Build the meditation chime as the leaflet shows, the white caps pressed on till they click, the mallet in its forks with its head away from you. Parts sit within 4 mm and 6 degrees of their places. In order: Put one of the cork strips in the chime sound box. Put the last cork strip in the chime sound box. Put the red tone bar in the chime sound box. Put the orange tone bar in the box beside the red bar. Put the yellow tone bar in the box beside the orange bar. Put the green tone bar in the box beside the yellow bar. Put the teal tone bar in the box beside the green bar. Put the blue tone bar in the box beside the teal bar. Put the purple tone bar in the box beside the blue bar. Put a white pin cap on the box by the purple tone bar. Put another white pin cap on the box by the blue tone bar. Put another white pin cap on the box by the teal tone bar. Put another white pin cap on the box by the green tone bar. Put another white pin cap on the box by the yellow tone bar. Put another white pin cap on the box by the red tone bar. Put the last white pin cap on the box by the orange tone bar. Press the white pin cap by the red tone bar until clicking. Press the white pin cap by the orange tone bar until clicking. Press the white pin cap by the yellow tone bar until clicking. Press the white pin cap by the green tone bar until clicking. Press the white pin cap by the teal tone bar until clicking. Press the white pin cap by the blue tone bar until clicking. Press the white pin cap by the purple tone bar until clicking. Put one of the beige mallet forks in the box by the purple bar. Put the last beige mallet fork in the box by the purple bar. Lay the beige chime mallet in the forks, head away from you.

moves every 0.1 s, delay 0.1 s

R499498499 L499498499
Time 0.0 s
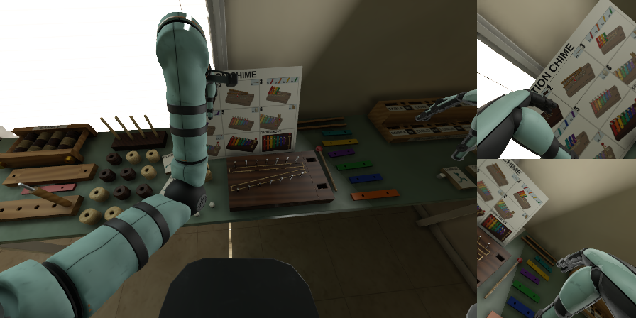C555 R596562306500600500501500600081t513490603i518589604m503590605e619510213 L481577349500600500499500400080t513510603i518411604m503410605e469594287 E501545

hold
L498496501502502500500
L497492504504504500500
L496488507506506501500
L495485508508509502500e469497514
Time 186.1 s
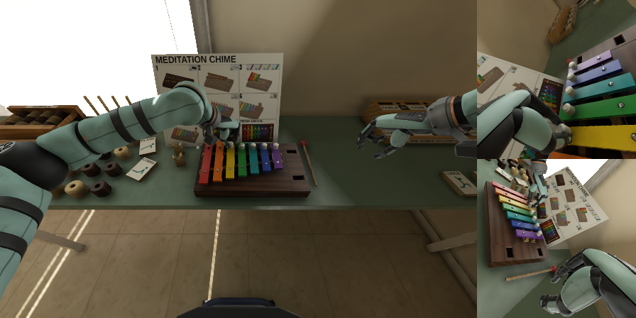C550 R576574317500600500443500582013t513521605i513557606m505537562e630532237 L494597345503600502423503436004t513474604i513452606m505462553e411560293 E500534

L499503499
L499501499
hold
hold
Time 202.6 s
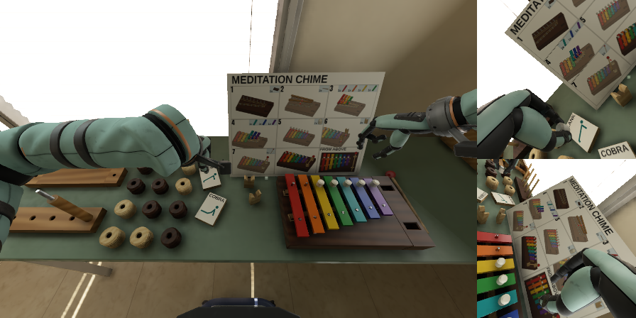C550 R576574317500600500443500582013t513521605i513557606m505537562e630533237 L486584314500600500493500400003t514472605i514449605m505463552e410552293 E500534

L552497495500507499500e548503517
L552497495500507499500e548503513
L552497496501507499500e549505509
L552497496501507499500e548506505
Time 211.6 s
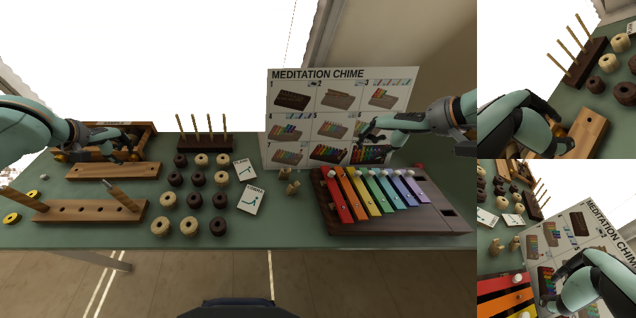C550 R576574317500600500443500582013t513521605i513557606m505537562e630533238 L422589326500600500474500403016t513481605i513440605m505463562e370565248 E500534

hold
hold
hold
hold
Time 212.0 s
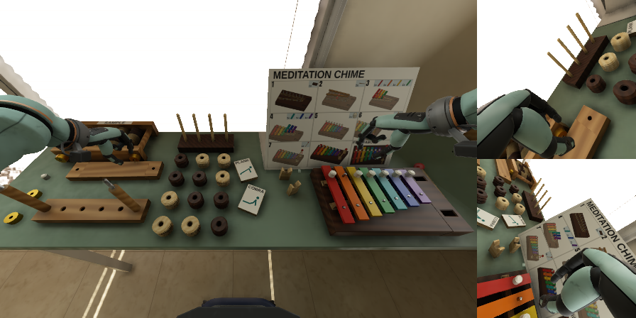C550 R576574317500600500443500582013t513521605i513557606m505537562e630533238 L422589326500600500474500403016t513481605i513440605m505463562e370565248 E500534

L484500504
L468502509
L457503513
L451504515e500508496
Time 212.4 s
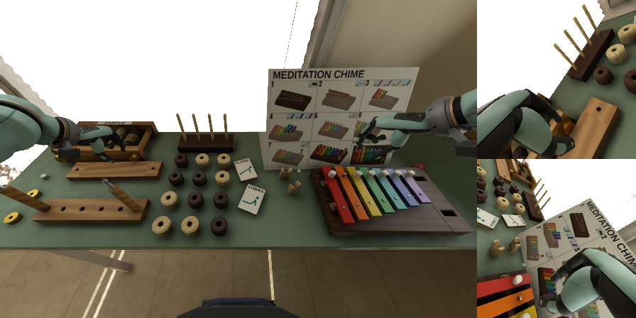C550 R576574318500600500443500582013t513521605i513557606m505537562e631533238 L410591331500600500474500404016t513481605i513440605m505463562e370566245 E500534

L449504514e501510498
L448504512e502508500
L448504508
L447504502
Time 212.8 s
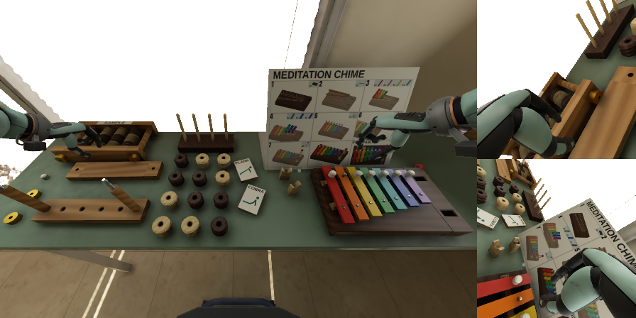C550 R576575318500600500443500582013t513521605i513557606m505537562e631533238 L384594336501600500474500404016t513481605i513440605m505463562e370569244 E500534

L446505495
L447504490
L448505486
L450506484
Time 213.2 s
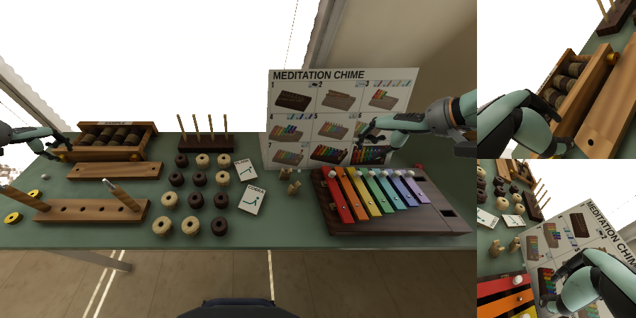C550 R576575318500600500443500582013t513521605i513557606m505537562e631533238 L363596333501600500474501404016t513481605i513440605m505463562e369569241 E500534

L452511483
L457516485
L474522490
L491523496
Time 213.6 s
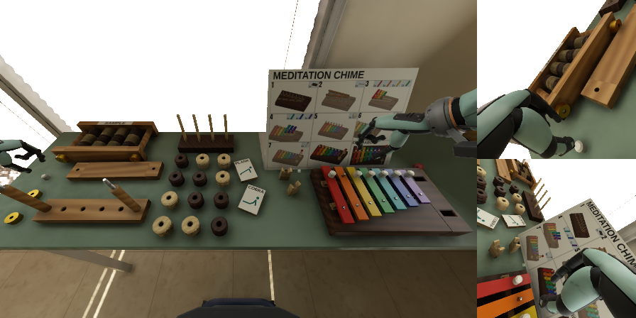C550 R576574318500600500443500582013t513521605i513557606m505537562e631533238 L346604327501600501474501404016t513481605i513440605m505463562e370572241 E500534

L498514498
hold
hold
L501498499
L501500499
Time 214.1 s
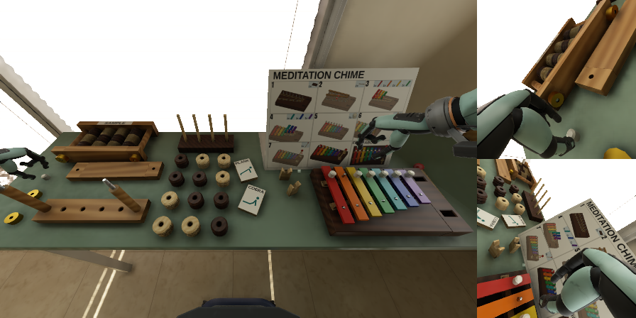C550 R576574318500600500443500582013t513521605i513557606m505537562e631533238 L345608327500600500474500403016t513481605i513440605m505463562e370574241 E500534

L500506499
L500512498
L500512498
L500509499
